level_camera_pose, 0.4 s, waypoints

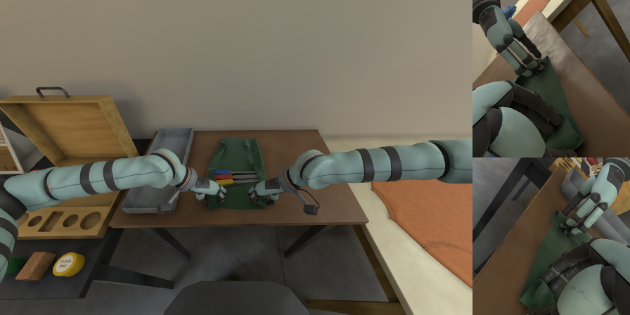R 81 463 224, -2 100 0, -98 -2 18, 30, tips 13 18 104, 18 60 106, 3 61 105. L -75 462 226, 2 100 0, -99 2 -17, 30, tips 13 -18 105, 18 -61 105, 3 -61 105. Base. Head 0 39. Camera 481, 0 75 66, 100 0 0
R520616306498600500402498518030t500500500i500500500m500500500 L481616307502600500401502483030t500500500i500500500m500500500 B500500500 E500500

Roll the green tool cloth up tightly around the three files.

R519618306498600500402498518012t500505500i500494500m500495500 L482618307502600500401502483011t500494500i500505500m500505500
